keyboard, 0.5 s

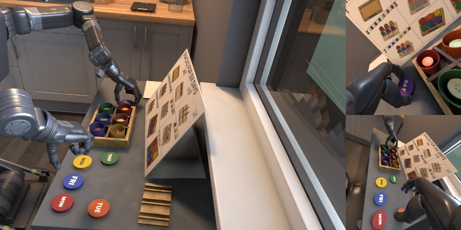R -217 499 509, 0 100 0, 59 0 80, 62, tips 15 8 124, 24 85 126, 6 85 126, -10 40 66, -21 39 59. L -143 627 987, 0 100 -1, -100 0 1, 52, tips 15 -12 124, 24 -79 126, 6 -79 125, -10 -40 65, -21 -39 58. Base. Camera 641, 5 56 82, 100 -8 0

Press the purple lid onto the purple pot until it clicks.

L> r22 s1 e2 j1 x16 thumb -1 2 1 index 1 0 0 middle 0 0 1 ring 0 0 -4 little 0 0 -3
